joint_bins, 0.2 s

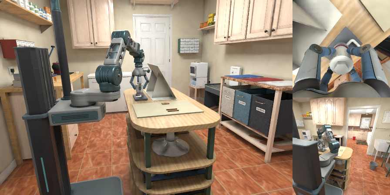R joints 21 -80 33 83 0 64 -117, 444 322 94, 0 0 -100, -100 8 0, 52, tips 0 -35 156, 35 0 157, 0 36 157, -36 0 157. Torso joints 593. Base. Camera 216 -1032 356, 20 95 -25, 98 -21 -2

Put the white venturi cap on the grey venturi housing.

128 129 128 128 128 128 127 59 128 128 128 128 128 128 128 128 128 128 128 128 128 128 128 128
